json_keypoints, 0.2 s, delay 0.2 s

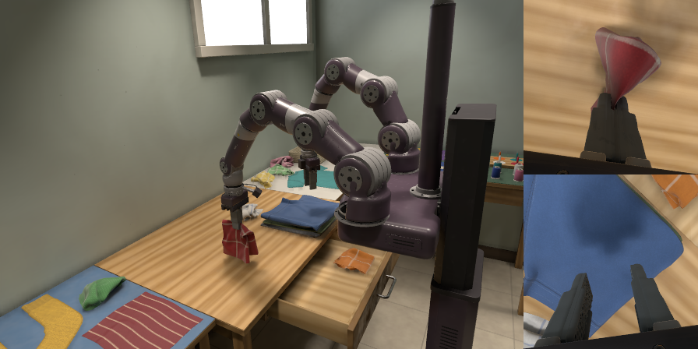R 429 -278 965, -1 1 -100, -77 64 1, 40. L 537 95 928, 0 0 -100, 0 100 0, 3. Base. Camera -165 959 1485, 53 -79 -32, -84 -54 -7
{"right": {"points": [430.0, -278.5, 1085.3, 452.3, -297.0, 965.0, 406.0, -258.7, 965.5]}, "left": {"points": [537.1, 94.8, 1048.3, 537.3, 106.6, 928.3, 537.2, 83.4, 928.3]}, "base": [0.0, 0.0, 0.000]}

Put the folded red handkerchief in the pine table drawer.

{"right": {"points": [424.0, -278.4, 1087.6, 447.0, -296.9, 967.5, 400.6, -258.5, 967.8]}, "left": {"points": [531.2, 94.9, 1051.2, 532.0, 107.8, 931.3, 531.9, 82.5, 931.2]}, "base": [-99.7, -1.2, 0.002]}
